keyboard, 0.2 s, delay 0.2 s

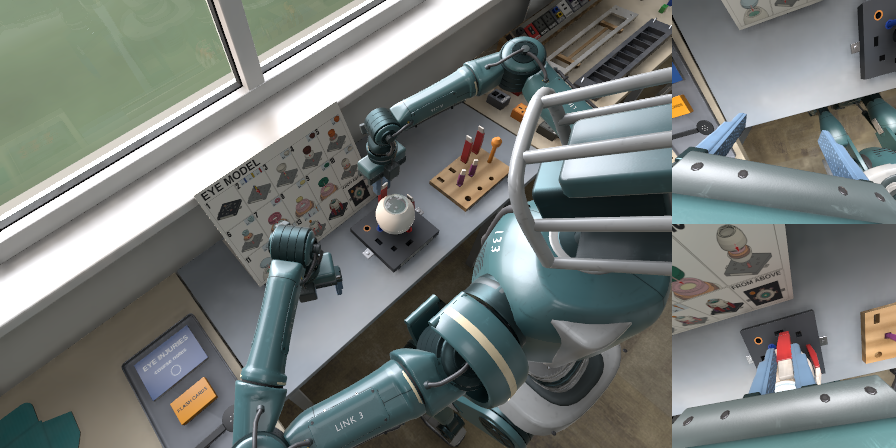R 43 832 611, 0 100 -1, 79 0 61, 21. L -116 756 299, 0 100 0, 98 0 19, 100. Base. Camera 970, -8 85 52, 100 9 0

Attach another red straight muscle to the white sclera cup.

R> f1 x11
